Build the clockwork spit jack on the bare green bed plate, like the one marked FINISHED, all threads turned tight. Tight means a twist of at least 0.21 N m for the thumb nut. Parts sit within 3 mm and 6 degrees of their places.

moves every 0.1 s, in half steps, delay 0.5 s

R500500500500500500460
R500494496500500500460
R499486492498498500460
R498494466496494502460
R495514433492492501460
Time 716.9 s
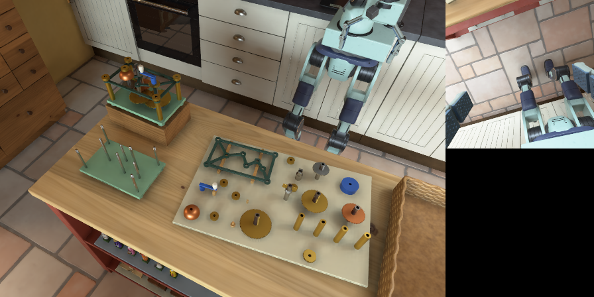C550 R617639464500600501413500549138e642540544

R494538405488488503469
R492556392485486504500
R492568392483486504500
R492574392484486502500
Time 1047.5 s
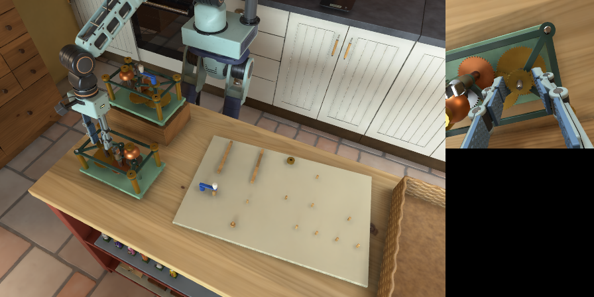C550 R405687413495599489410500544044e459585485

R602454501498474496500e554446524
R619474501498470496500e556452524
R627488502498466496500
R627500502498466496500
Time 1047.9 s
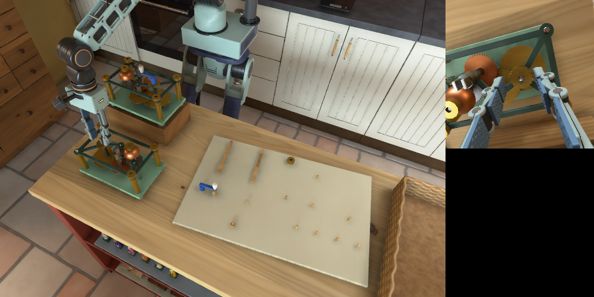C550 R408678413496599489409501542044e462578488

R627506502498466496500
R627510502498466496500
R627514502496466496500
R627520502496466496500
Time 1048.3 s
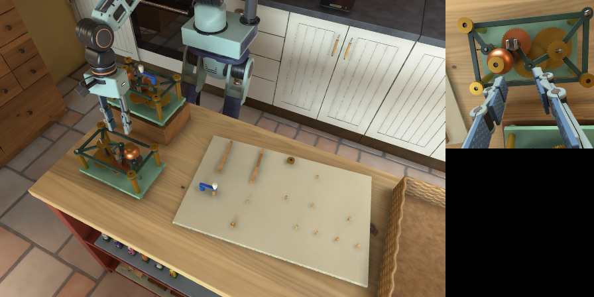C550 R428669413500599487403503525041e471569493

R627522502494468495500
R625524502494468495500
R625526502494468495500
R623528501494468495500
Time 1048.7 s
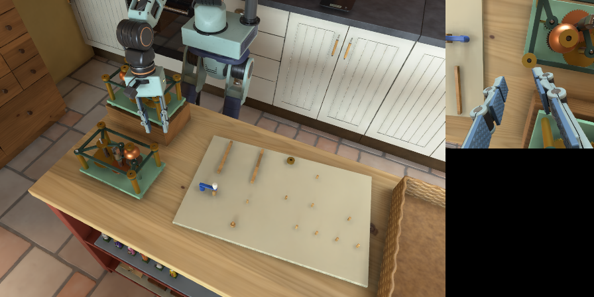C550 R456670413506599486400506499041e480562498

R623532501492468495500
R625534500490468497500
R621534501492468497500e536516484
R621536501492468497500e536520480
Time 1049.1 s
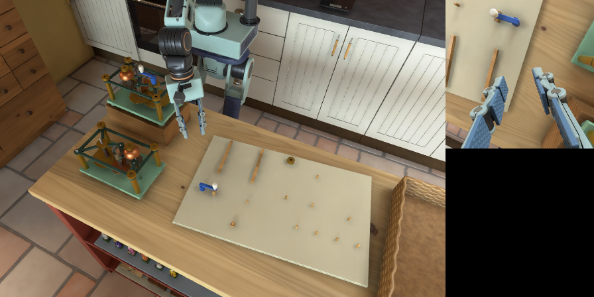C550 R484675413512598485404508474041e486560499

R619540501490470497500e535524478
R619542501488470497500e535528478
R619546501488470497500e537534474
R612550502490472497500e539540472
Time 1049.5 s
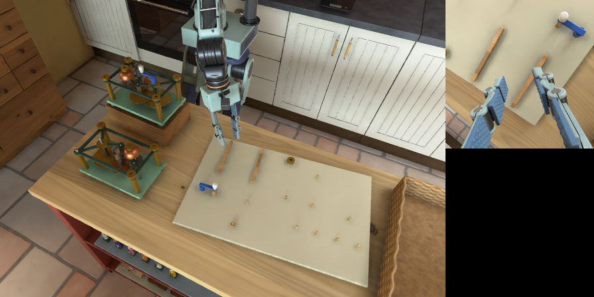C550 R515683413519597483415508448041e495563496

R604556501490474497500e539546470
R580552501492480497500e531544473
R544540501494488497500e518530482
R514522500e505516490
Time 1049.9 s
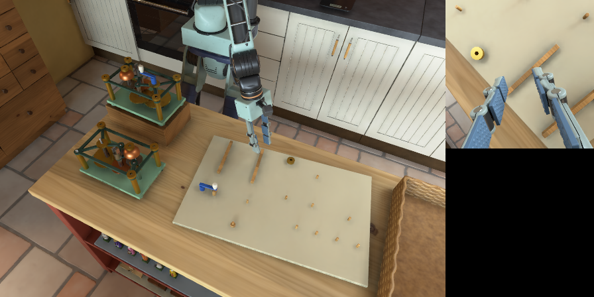C550 R542692413525595481430505428041e504570490

R502506498
hold
hold
hold
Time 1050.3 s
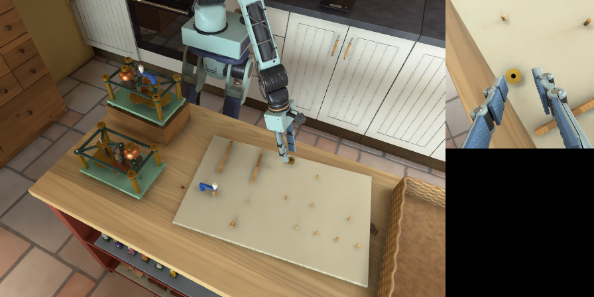C550 R561702414529594481443501418041e510577486

R499510506502498500500
R499520510
R499524506500498500500
R500522502
R500516500
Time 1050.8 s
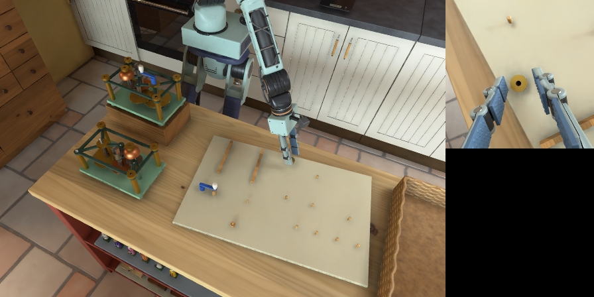C550 R563705413530593480444501417041e511579484

hold
hold
R500498502500500500460
hold
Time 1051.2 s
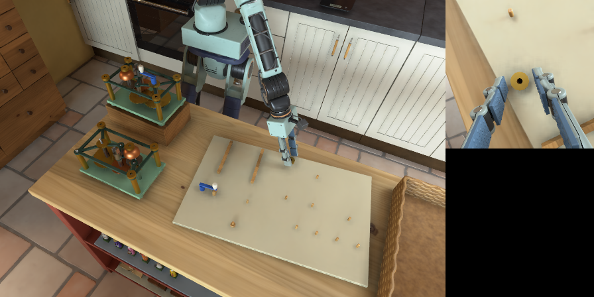C550 R563710415531593481446501416041e511582483

R500500500
hold
hold
hold
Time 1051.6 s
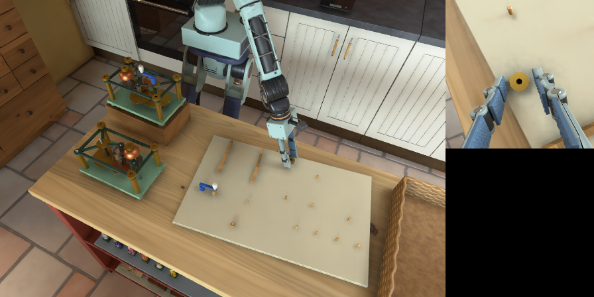C550 R563710415531593481446501416040e511582483

hold
hold
R500476500
R496450500
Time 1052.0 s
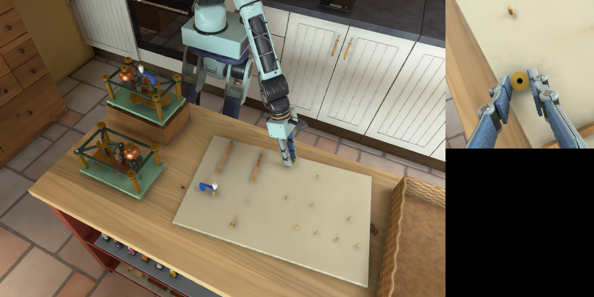C550 R563710415531593481446501416027e511582483

R480432500500504502500
R456428497502506500500
R426432496502510500500
R400442493500514500500
R388450494500518500500
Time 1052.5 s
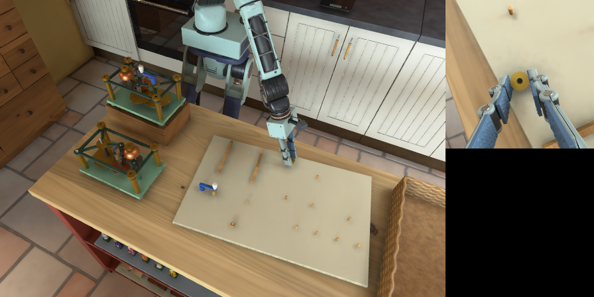C550 R563709415531593481446501416027e510581483

R384458493502518500500
R382464493502518500500
R384468493502518500500
R382470493500518500500
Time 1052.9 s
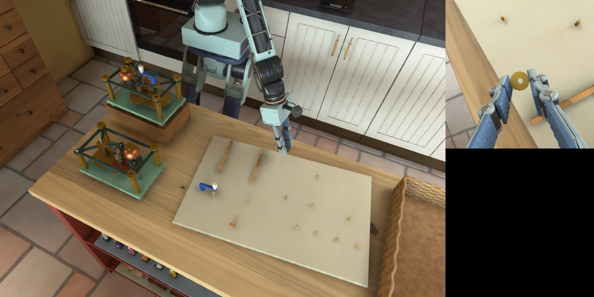C550 R550692414529593479441501420027e501568492

R380472493500518502500
R378476493500518502500
R378478493502518500500e466492514
R378480493502518500500
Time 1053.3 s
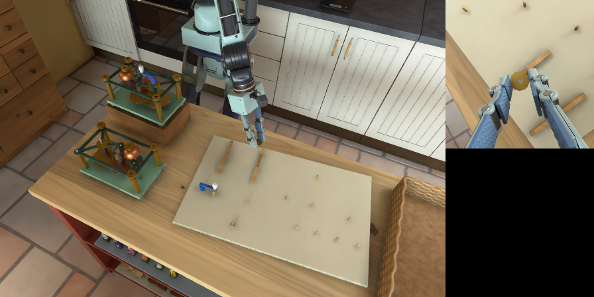C550 R528683413527593476431501428027e492562497

R380480493500518500500
R380482493500518502500
R376484492500520502500
R380488493500520500500
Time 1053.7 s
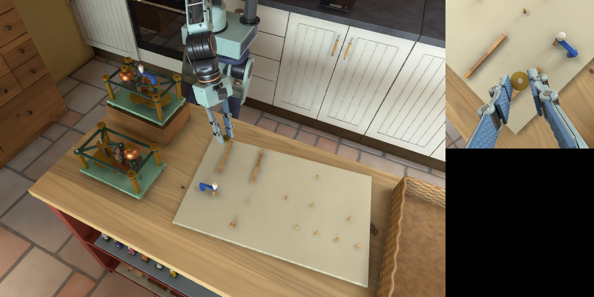C550 R498677412522593472421501439027e480558503

R378488493500518500500
R378490495500518502500
R378492493500520502500
R380494493500520500500
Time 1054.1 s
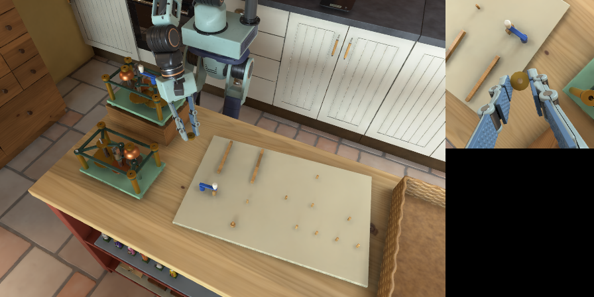C550 R474673410519594470414501449027e474558504

R378496493500518500500
R378500493498518502500
R376504492498520502500
R376510492498520502500
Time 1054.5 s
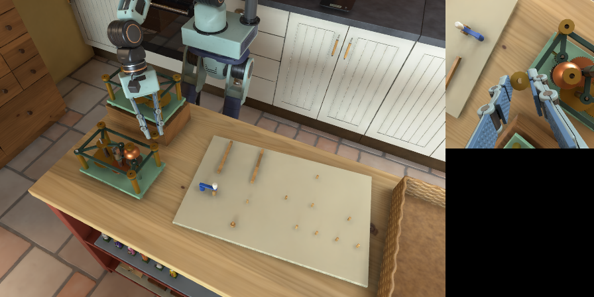C550 R447670409514594468407501462027e465561504

R380518493500518502500
R390530494500516502500
R410540494498514502500
R446538496498510502500
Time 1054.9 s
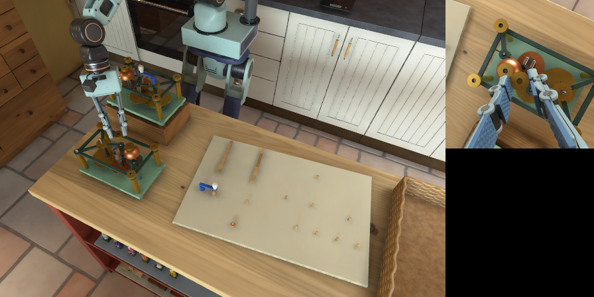C550 R417670408509594466403501478027e452571500

R478528498
R496514498
hold
hold
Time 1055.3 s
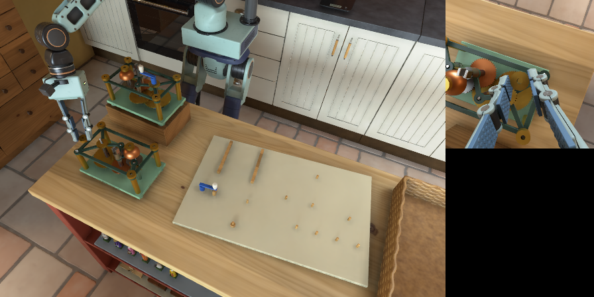C550 R394674407505594466401501489027e444582497

R502504502
R502510502498500498500
R502514500
R500516500
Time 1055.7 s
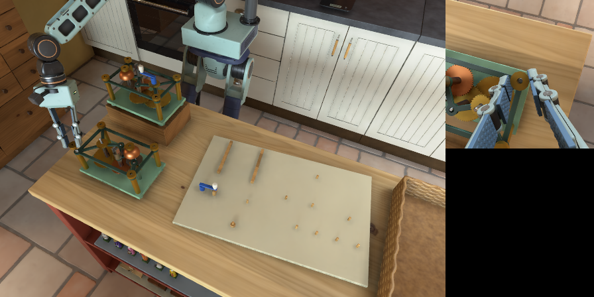C550 R387680406503594465400500493027e440589495

R500514500
R500512500
hold
hold
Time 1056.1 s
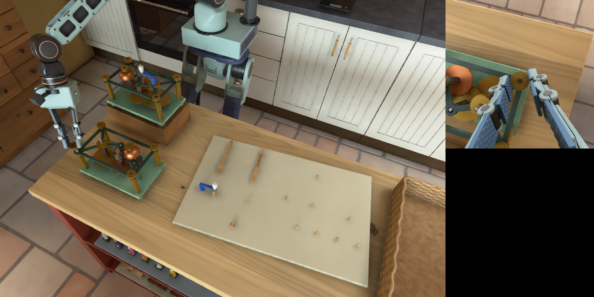C550 R387681406503593464400501493027e439588495

R504502498500548500500e544472483
R506504499500596500500
R506504497502612500500
R506502497502608496500
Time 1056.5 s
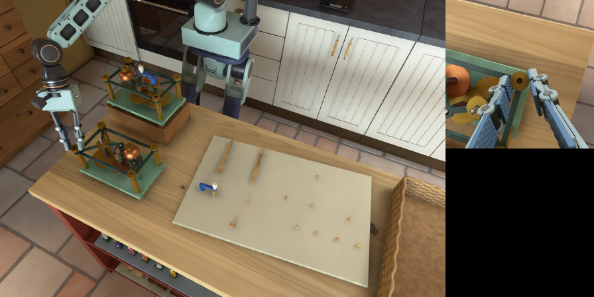C550 R387684406503593464400501494027e439590495

R507502495500610498500
R505502494500610498500
R505502494498602500500
R503500494498588500500
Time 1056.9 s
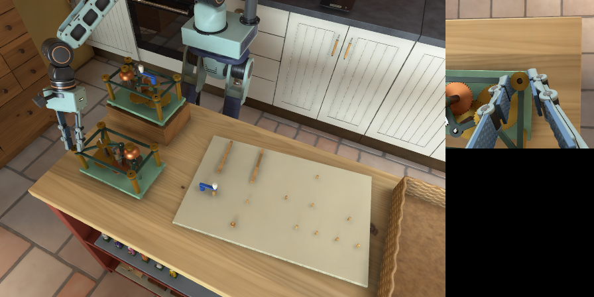C550 R387684406486593467408500539027e453584489

R503500494498578500500
R502500496498546502500
R502500498498514502511
R502500500498496500500
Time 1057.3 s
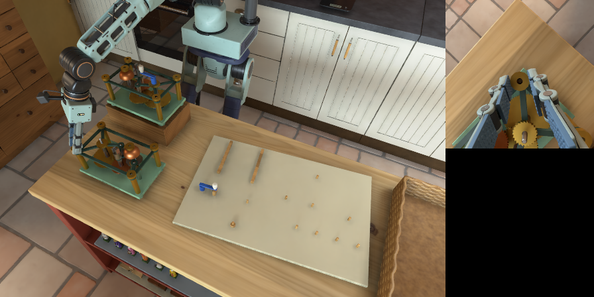C550 R388684406469594486457500590027e466592479

R500498500498480500500
R498496502500446500500
R498498504500416498500
R500500504500402498500
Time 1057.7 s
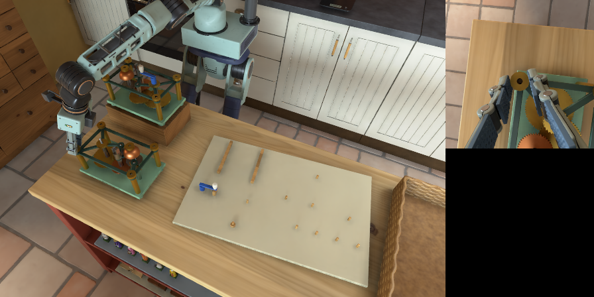C550 R388685405465594504510499600027e464608474

R497500506500394500500
R496500504500392500500e432450555
R496498504500394498500
R494500501500394498500
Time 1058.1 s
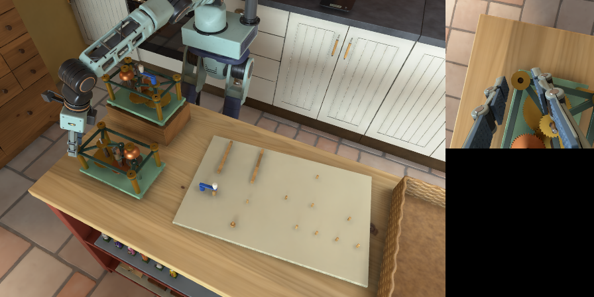C550 R388684405466594494482500598038e467596477

R494498501500394500500
R494500501500398500500
R494502499500404498500
R494502501500432498500
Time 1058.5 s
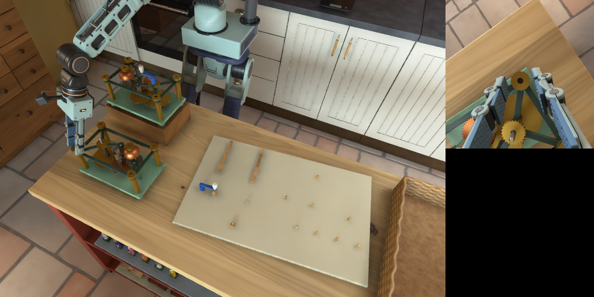C550 R388685406478594473423500564038e458585485

R498502502500470500477
R502500500500496500500
R502500500500506500500
R500502500500534500500
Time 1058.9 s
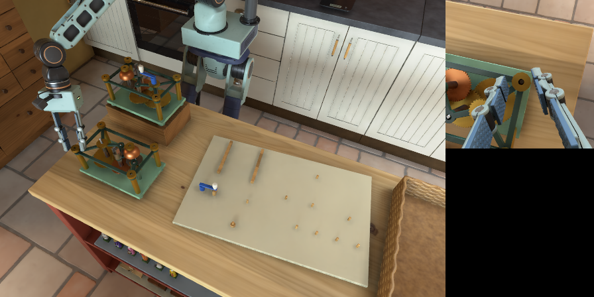C550 R387684406504594466401500490038e439591494

R504500500500572500500
R506500501500596500500
R506500501500606498500e585444473
R506500499500606498500
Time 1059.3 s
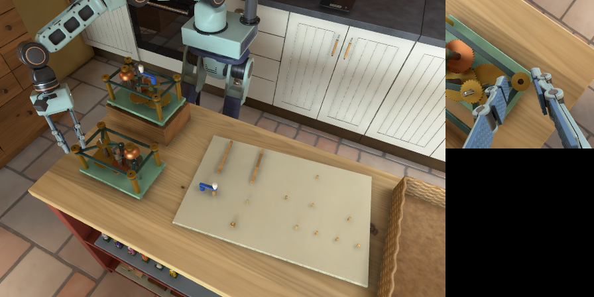C550 R386684406514594469408501461028e434601493

R506500499502606498500
R506500497500608496500
R504500496500608498500
R504498496500604498500
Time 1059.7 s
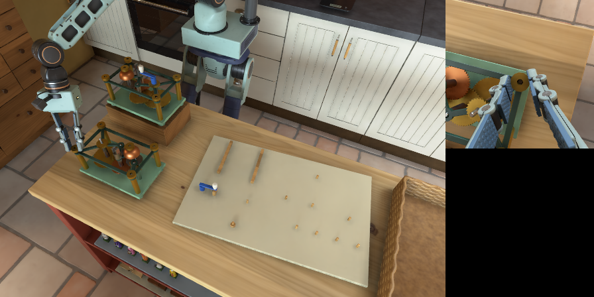C550 R387684406495594466401500516025e447585491

R504498496498598500500
R504498496498580500500
R504498498498542500500
R504498498
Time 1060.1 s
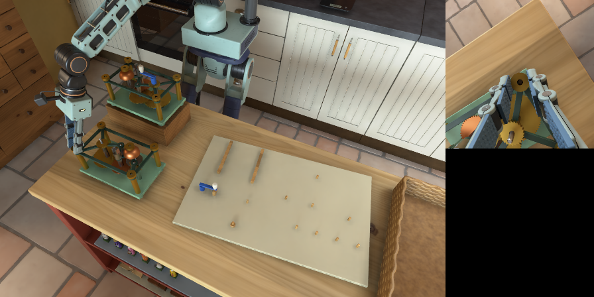C550 R387685406472594481444500583025e464591479

R504498498498502500500
hold
hold
R504498498498492500513
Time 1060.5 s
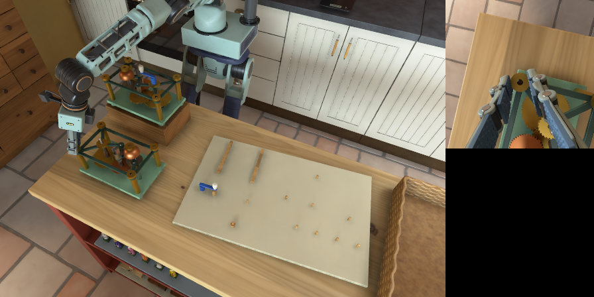C550 R388685405467594503506499600025e462607474

R504498500498478500500
R504498500498444500500
R500500502500410500500
R497500506500398500500
